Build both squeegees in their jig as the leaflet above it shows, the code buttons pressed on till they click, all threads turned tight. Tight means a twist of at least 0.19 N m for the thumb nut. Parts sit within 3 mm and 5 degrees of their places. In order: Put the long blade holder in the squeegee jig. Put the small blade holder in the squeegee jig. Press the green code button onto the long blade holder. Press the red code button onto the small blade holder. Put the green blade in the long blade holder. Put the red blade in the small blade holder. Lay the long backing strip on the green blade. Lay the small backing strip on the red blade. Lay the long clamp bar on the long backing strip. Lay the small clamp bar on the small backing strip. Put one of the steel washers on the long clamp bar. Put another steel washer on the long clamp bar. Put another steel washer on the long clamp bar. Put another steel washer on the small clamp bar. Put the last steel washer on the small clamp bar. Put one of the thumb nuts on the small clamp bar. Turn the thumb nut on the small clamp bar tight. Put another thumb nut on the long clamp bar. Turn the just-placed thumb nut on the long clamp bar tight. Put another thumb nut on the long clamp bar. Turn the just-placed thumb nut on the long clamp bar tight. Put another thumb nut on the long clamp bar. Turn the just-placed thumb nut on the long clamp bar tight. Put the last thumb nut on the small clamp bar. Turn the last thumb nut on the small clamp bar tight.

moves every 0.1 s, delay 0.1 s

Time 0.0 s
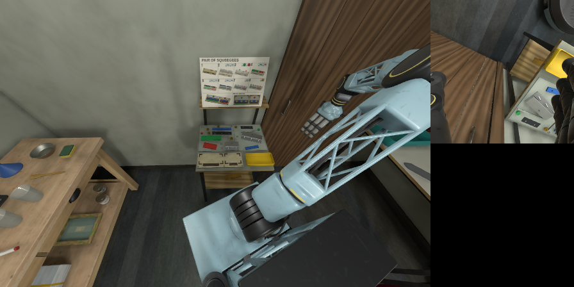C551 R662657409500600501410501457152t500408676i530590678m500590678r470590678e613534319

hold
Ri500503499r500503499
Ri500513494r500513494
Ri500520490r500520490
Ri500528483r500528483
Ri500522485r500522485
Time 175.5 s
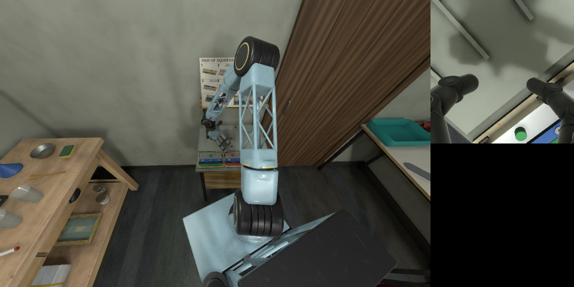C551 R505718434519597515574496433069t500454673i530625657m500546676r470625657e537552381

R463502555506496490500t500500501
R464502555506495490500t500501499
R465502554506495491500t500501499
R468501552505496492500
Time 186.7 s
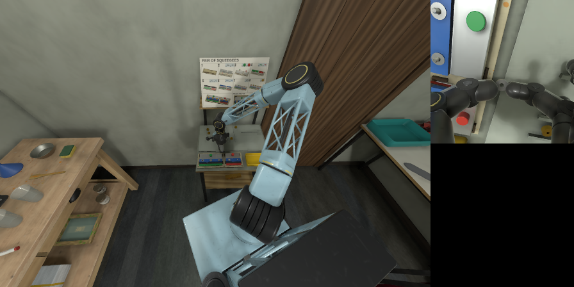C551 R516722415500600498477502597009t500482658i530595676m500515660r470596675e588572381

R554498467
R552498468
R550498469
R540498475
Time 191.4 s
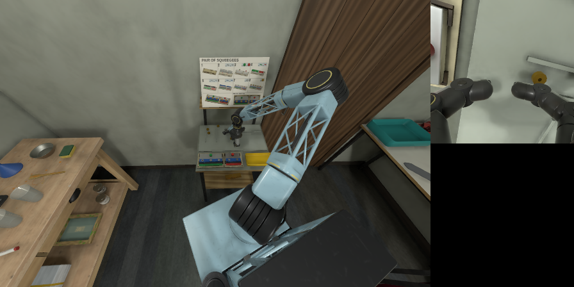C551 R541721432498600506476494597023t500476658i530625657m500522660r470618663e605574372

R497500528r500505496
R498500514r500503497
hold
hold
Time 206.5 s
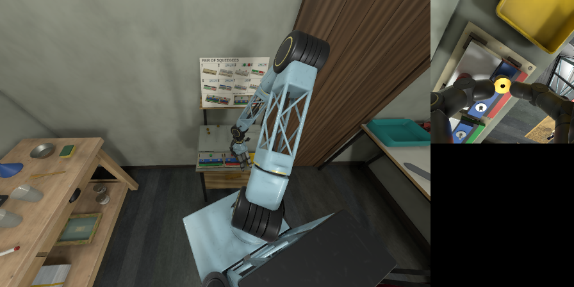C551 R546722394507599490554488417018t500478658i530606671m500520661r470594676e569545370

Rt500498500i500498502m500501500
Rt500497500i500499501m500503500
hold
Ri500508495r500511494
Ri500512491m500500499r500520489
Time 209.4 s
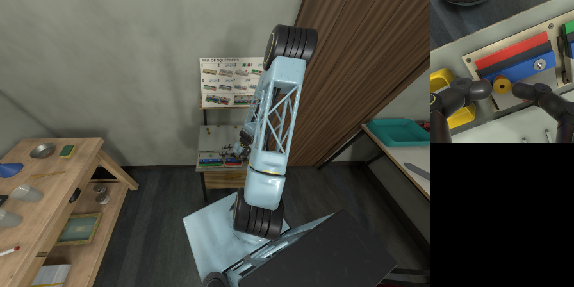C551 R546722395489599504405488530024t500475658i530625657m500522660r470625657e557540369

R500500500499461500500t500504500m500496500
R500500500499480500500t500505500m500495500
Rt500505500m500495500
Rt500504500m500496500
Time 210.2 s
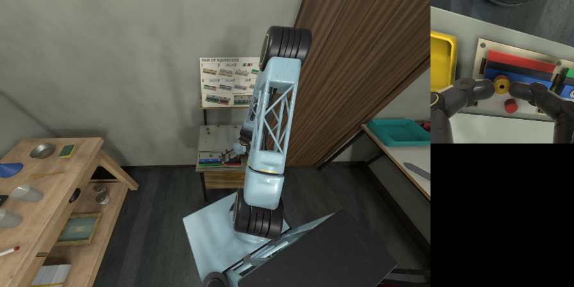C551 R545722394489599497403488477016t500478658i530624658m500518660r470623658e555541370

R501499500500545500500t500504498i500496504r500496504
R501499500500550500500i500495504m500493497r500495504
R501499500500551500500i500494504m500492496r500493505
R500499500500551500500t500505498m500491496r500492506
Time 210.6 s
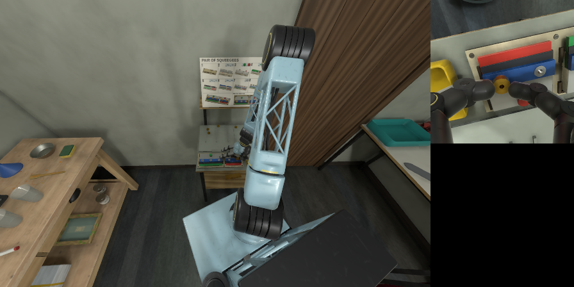C551 R546722395489599503406488531015t500479658i530619662m500518660r470618662e557540369

R500499500500550500500i500498501m500490495r500492505
R500500500500550500500t500506497i500501499r500492505e513500498
R500500500500550500500t500507497i500502499m500489495r500492505e519502498
R500500500500550500500t500506497i500502499m500490495r500492505
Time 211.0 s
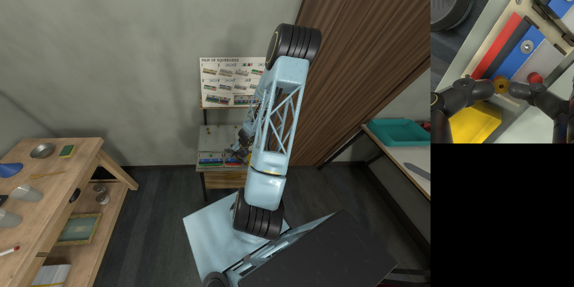C551 R546722395493599509443489581015t500478658i530608670m500517660r470609668e560540368

R500500500500549500500i500502499m500491495r500492504e524505498
R500500499500549500500t500506498r500492504
R500500499500550501500t500505498r500494503
R500500499500550501500m500492496e510505501
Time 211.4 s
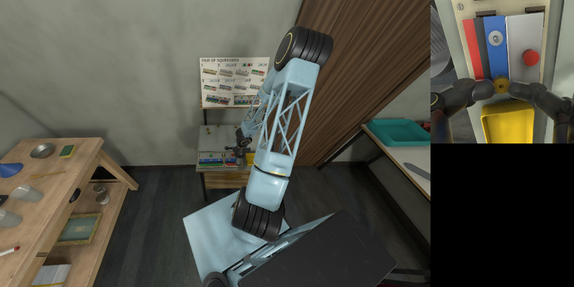C551 R546722394503599511520488597015t500479658i530608670m500517661r470599674e568542367

R500500500500550500500r500498501
R499500500500550500500
R499500500500550500500e501504504
R499500500500550500500
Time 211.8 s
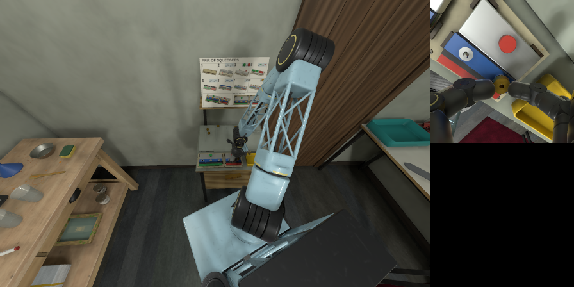C551 R546722394509599508574488566015t500479658i530607671m500517661r470595676e570544368

R500500500500550500500
R499500500500550500500t500504498
R499500501500550500500
R499500501500550501500
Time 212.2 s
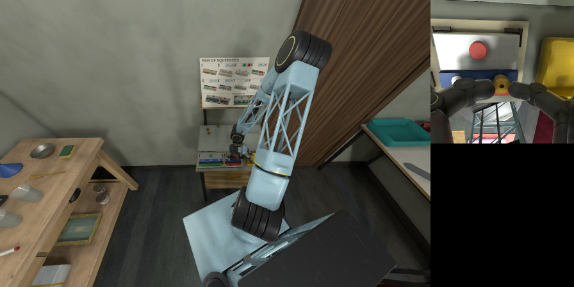C551 R546722394512599499599488491015t500479658i530607671m500517661r470595676e570545370

R500500501500550500500
R500500501500550500500
R500500501500539500500
R500500501500520500500
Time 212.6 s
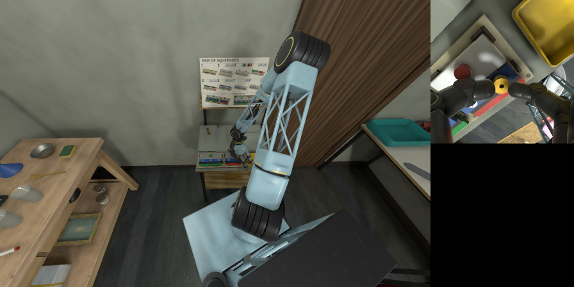C551 R546722394509599493574488434015t500479658i530607671m500517661r470595676e569546370

hold
hold
Rt500503499i500501500m500494497
Rt500501500m500498499
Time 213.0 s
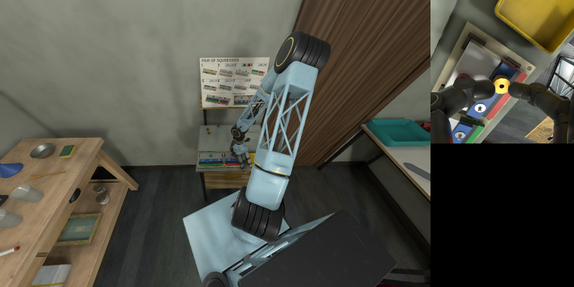C551 R546722394507599491554488417015t500479658i530607671m500517661r470595676e570546370

Rt500499500m500501500
Ri500500501
Rt500498500i500500501m500501500
Rt500498500i500501500m500502500r500502499
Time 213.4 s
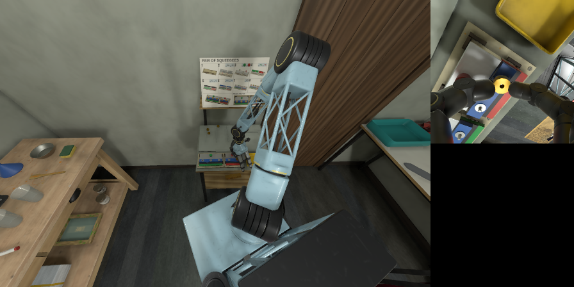C551 R546722394507599491554489417016t500478658i530608670m500518661r470595676e570546370

Rt500496500i500509494m500505500r500515492
Rt500498500i500512491r500517491
Ri500511492r500516490
Ri500509492r500515489
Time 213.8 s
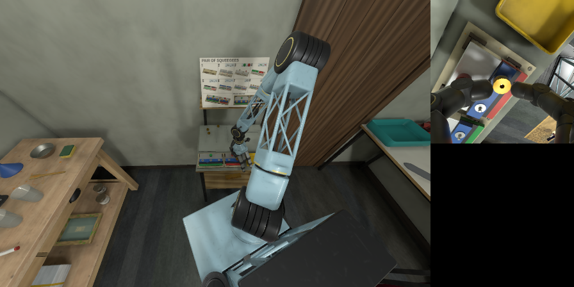C551 R546722394507599491554488417022t500476658i530612668m500521661r470603672e570546370

R500500499500497500500i500507494m500500499r500513490
R500501499500480500500
R500501499500461500500r500505496
R500501499500451500500i500501499
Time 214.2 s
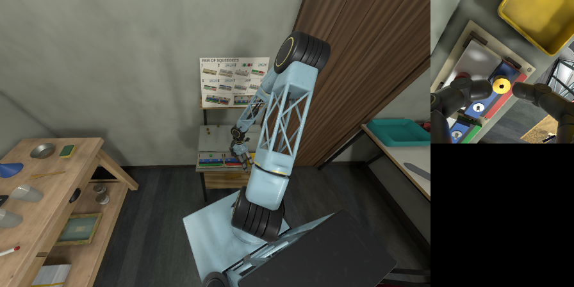C551 R546723394508599491563488423024t500475658i530624658m500523660r470623659e570546370

R500500499500449500500e499498499
R500499499500450500500
R500499499500450500500
R501500499500450500500
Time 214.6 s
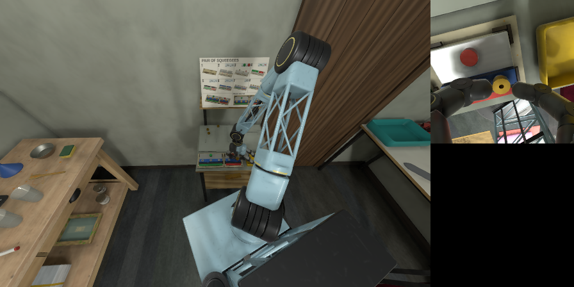C551 R546723394511599498598489484024t500475658i530625657m500523660r470625657e570546370

R501500500501450500500
R500500500501450500500
R500499500501450500500
R500500500500450500500e501496496
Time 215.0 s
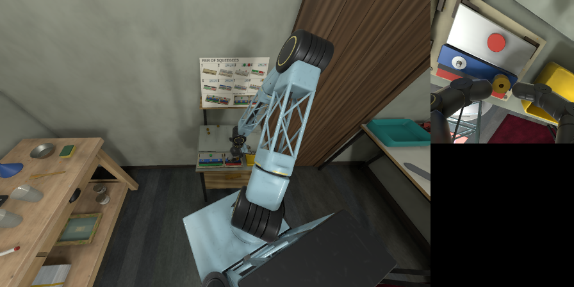C551 R546723394510599506584488553024t500475658i530625657m500523660r470625657e571545369

R501500500500451500500
R501500500500451500500
R500499501500450500500e490494498
R500499501500450500500
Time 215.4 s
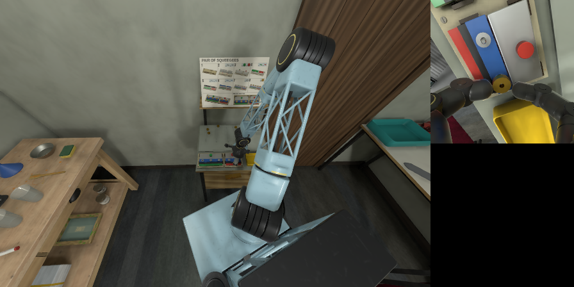C551 R546723394503599511528489595024t500475658i530625657m500523660r470625657e569543368

R501500501500450500500
R500500500500450500500
R499500500500450500500
R500500500500451500500
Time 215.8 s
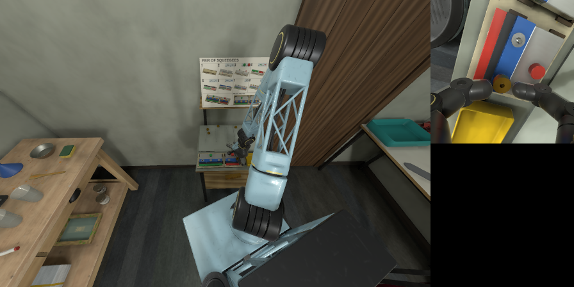C551 R546723394495599510457489590024t500475658i530625657m500523660r470625657e562541368

R500500500500451500500
R500500500500450500500
R501500500500450500500
R500500500500450500500
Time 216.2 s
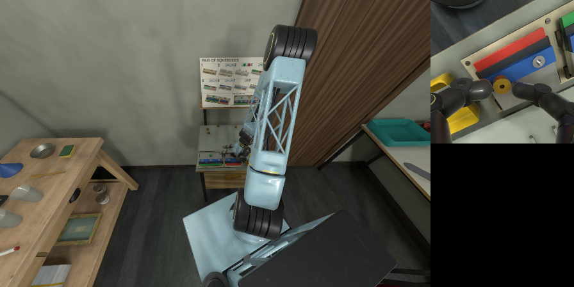C551 R546723395490599505408489538024t500475658i530625657m500523660r470625657e557540369

R500500500500454500500t500502500m500499500e490502504
R500500500500471500500t500505500m500495500
R499500500499489500500
Rt500504500m500495500
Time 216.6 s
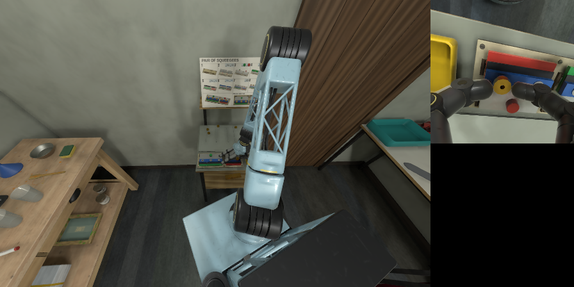C551 R546723394489599498403488478021t500477658i530625657m500521660r470625657e555541370

Rt500500499i500499501m500499499
Rt500502498i500496504m500495497r500497502
R500500500500504500500i500493506r500495504
R500499500500521500500t500505498i500493506m500493497r500494505
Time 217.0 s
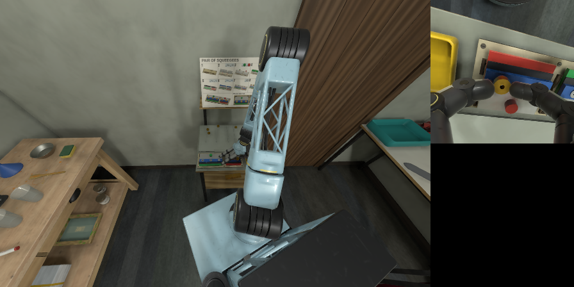C551 R546723394489599497403488477018t500478658i530624658m500519660r470624658e554541371

R500499500500539500500t500505498i500495504r500492506
R500499500500549500500t500506497i500494505m500492496r500492506
R500499501500550499500i500494504m500490495r500492506
R501499501500550500500t500507497i500495504r500492505
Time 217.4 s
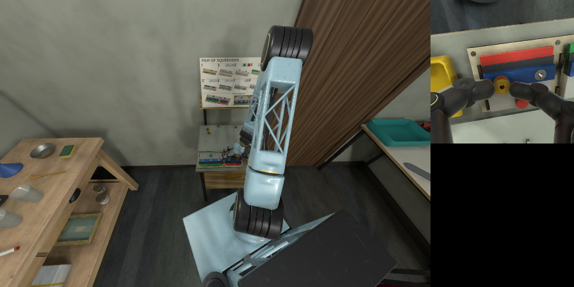C551 R545723394489599502403488522017t500478658i530617664m500519660r470615665e556541370

R501499501500550500500i500497502m500489495r500492505
R501500500500551500500t500508496i500495503m500488494r500493504
R500500501500550500500i500497502m500487493r500492504e519501496
R500500500500550500500t500509496i500495503r500492504
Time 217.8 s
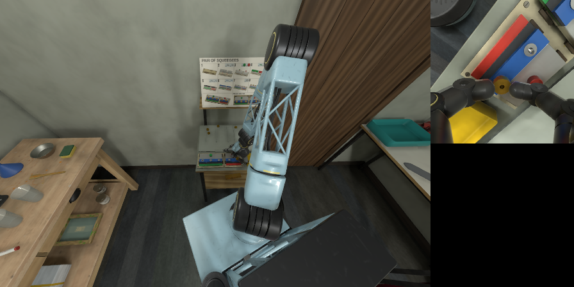C551 R546722394493599509443489581017t500478658i530610668m500519660r470606671e559540369

R501499500500550500500i500494503r500493504
R500499500500550500500t500508496i500495503r500495503
R500500500500550500500i500495503r500496502
R501500500500550500500i500494503m500488494e514506502
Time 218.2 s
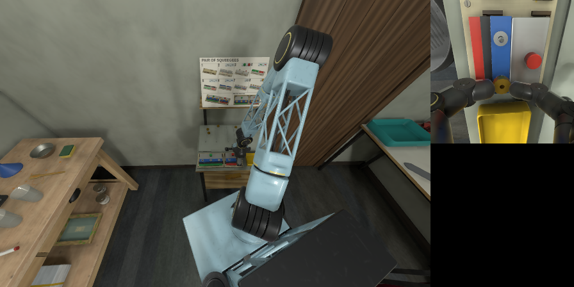C551 R546722394502599511511489599017t500479658i530604672m500519661r470598675e568542367

R500500500500550500500t500507496i500496502
R500500499500550500500i500497501
R500500499500550500500i500497501m500489494e502504502
R500500499500550500500
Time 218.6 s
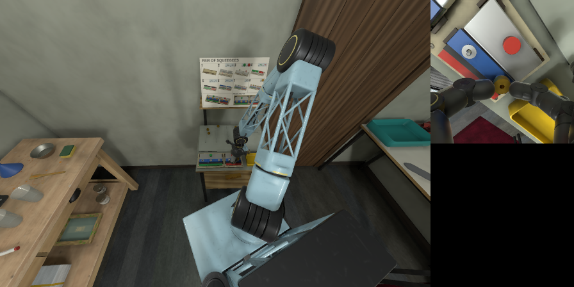C551 R546723394509599507574489566017t500478658i530599675m500519661r470595676e571544369

R500500500500550500500i500497501
R500500500500550500500
R499500500500550500500
R499500500500550500500
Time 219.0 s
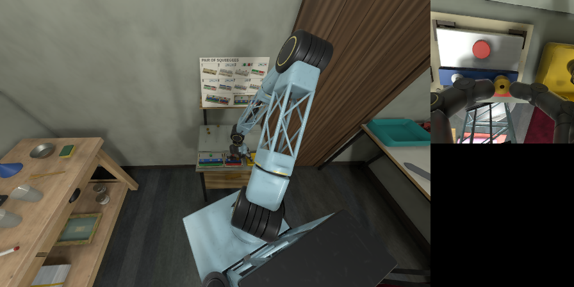C551 R546722394512599500599488500017t500479658i530595676m500519661r470595676e571545369

R499500500500550500500
R499500500500550500500
R499500500500546500500
R499500500500530500500
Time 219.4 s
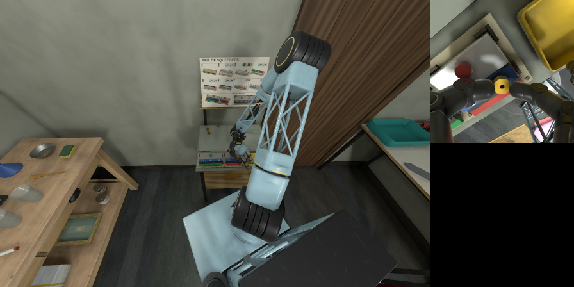C551 R546722394509599492574488434017t500479658i530595676m500519661r470595676e570546370

hold
hold
hold
Rt500503499m500494497
Rt500499500m500499500
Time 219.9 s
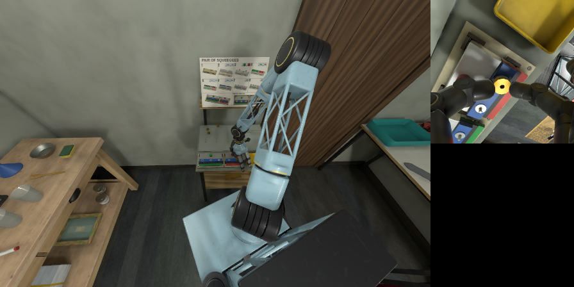C551 R546722394507599490554488416017t500479658i530595676m500519661r470595676e570546370

Rm500501500
hold
R500500501t500498500m500502500
Rt500498500m500502500
Rt500497500m500503500
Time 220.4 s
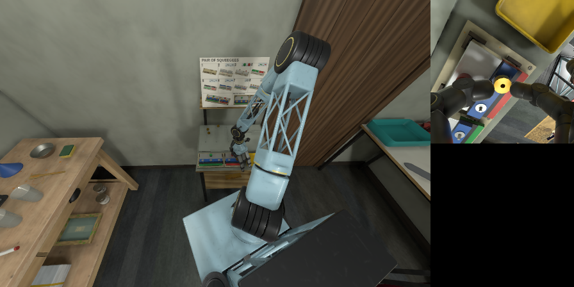C551 R545722394507599490554488417019t500477658i530595676m500520661r470595676e570546370

Ri500514493r500514492
Rt500499500i500520489r500520489
Ri500522486r500520488
R500500499500489500500i500515489m500500499r500516488
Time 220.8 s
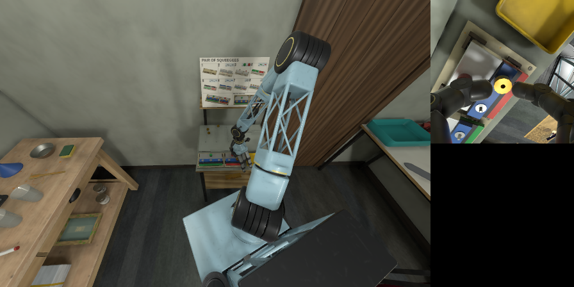C551 R546722394507599490554488417024t500475658i530610669m500523661r470610668e570546370

R500501499500470500500i500511491r500511491
R500501498500455500500
R501500498500450500500i500504497r500504497
R501500499500450500500i500502498
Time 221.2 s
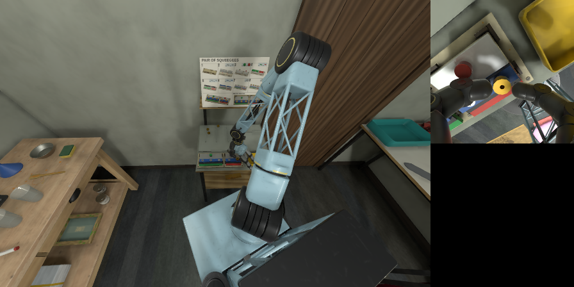C551 R546723393510599494586488450024t500475658i530623658m500522660r470623658e570546370

R501500500501450500500r500501499
R500500499501450500500
R500499499500450500500
R500499500500450500500
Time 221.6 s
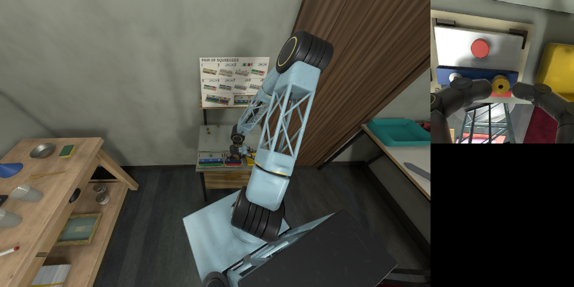C551 R546723393511599501599489510024t500475658i530624657m500522660r470624657e571545370

R501500501500450500500
R501500500501450500500
R501500500501450500500e500496497
R500500500500450500500
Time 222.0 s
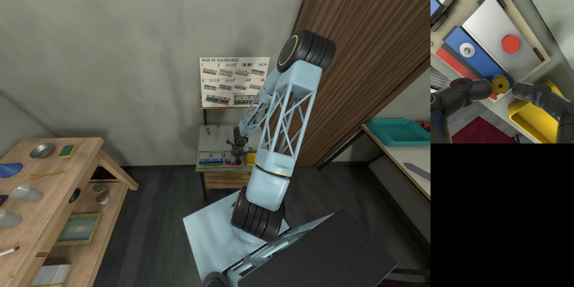C551 R546723394508599508567488574024t500475658i530624657m500522660r470625657e571544368

R501499501500450500500e492494498
R500499501500450500500
R501499500500450501500
R500500501500450500500
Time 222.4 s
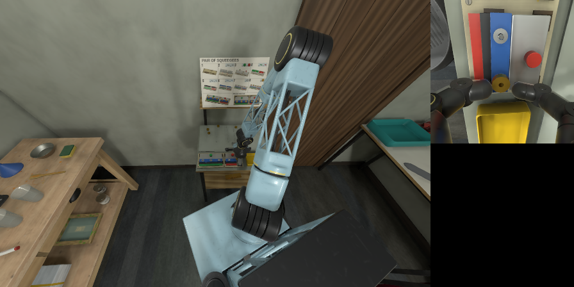C551 R546723394499599511491489599024t500475658i530624657m500523660r470625657e567542368

R499500501500451500500
R499500500500451500500
R500500500500451500500
R501500500500450500500
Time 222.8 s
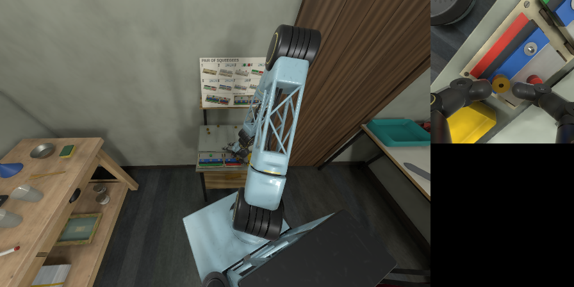C551 R546723394492599508428489568024t500475658i530624657m500523660r470625657e560541369

R500500500500450500500e489501503
R499500500500450500500
R499500500500451500500
R500500500500461500500t500504500m500497500
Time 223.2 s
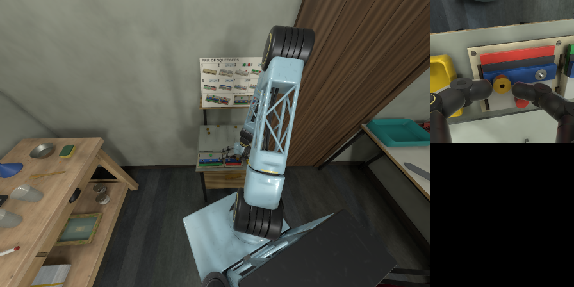C551 R546723394488599501401488503024t500475658i530624657m500523660r470625657e557541370

R500500500499481500500t500505500m500495500
Rt500505500
R499500500500501500500t500504500m500496500
Rt500500499i500500501m500497499r500499501
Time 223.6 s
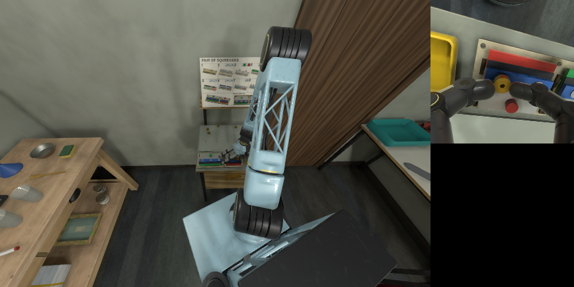C551 R546723394489599497403488477016t500479658i530624657m500519660r470625657e555541370

Rt500503497i500497503m500492496r500495505
Rt500506496i500493506m500487493r500493506
Rt500507496i500493506r500493506
R501500500500511500500t500508496i500492506m500487493r500492506
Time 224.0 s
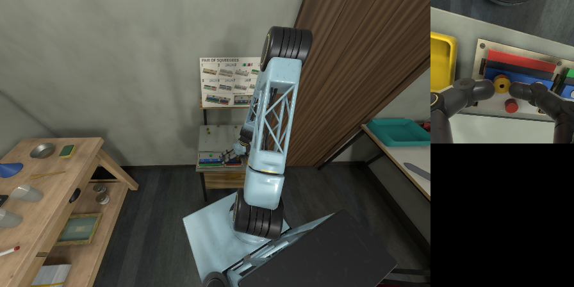C551 R545723394489599497403488478016t500479658i530620661m500518660r470619661e555541370

R501499500500530500500i500492506r500492506
R501499500500545500500i500492506m500487494r500492506
R501499500500550500500i500492505m500488494r500492505
R500499500500550500500t500507497i500492505r500492505
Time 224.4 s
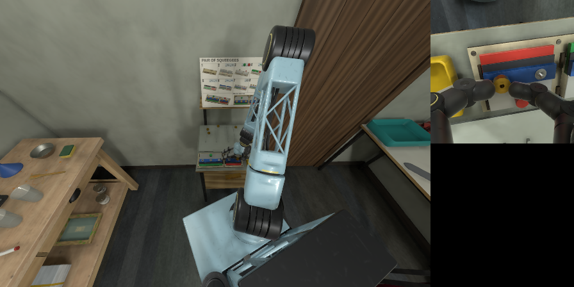C551 R546723394488599502402488514016t500479658i530612667m500518660r470612667e557541370

R500499500500550500500i500492505m500489494r500493504
R500499499500550500500t500506497i500492505r500493504
R501500500500550500500i500493504m500490495e514500497
R500500500500550500500r500495502e520502497
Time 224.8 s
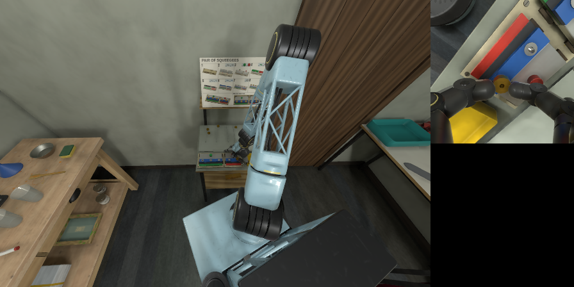C551 R546723395493599509443489581015t500479658i530602674m500518660r470602673e559540368

R501499499500550500500m500491495
R500500499500550500500i500498501r500497501e526506498
R500500499500550501500t500505497r500496501
R500500499500550501500t500505498
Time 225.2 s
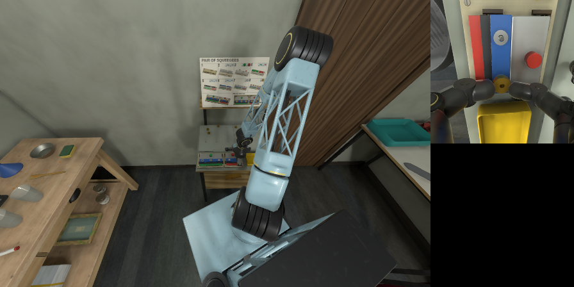C551 R546723394501599511502489599015t500479658i530598675m500518660r470598675e568542367

R500500500500550500500
R499500500500550500500e505505503
R499500500500550500500
R500500500500550500500i500499500
